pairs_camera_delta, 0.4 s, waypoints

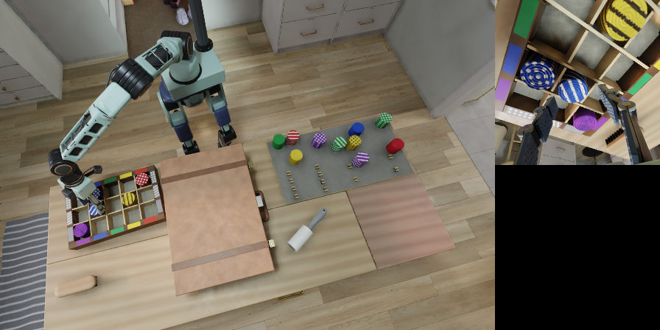R -622 162 1030, -13 61 78, 90 40 -17, 72. Base. Camera 1116, -1 -37 -93

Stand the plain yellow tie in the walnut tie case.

position x=+136 y=-66 z=-59 rotation rx=+2.0 ry=-1.3 rz=-5.9 grip=+5 | base forward=+0 left=+0 turn_left=+0.0
